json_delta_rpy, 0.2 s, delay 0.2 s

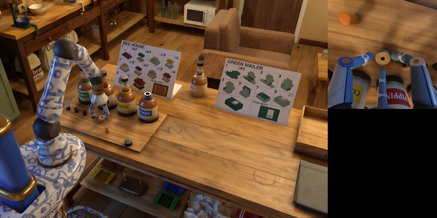R 460 15 57, 1 0 -100, 31 95 0, 48, tips 0 -32 146, 28 16 147, -27 16 146. Base. Camera -624 -884 1118, 72 34 -60, 43 -90 0

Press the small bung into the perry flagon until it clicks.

{"arm": {"position": {"x": -0.4, "y": -0.1, "z": -4.3}, "grip": 0.24, "thumb": {"thumb_x": 0.0, "thumb_y": 3.8, "thumb_z": 0.0}, "index": {"index_x": -3.3, "index_y": -1.7, "index_z": 0.0}, "middle": {"middle_x": 2.3, "middle_y": -1.2, "middle_z": 0.0}}}
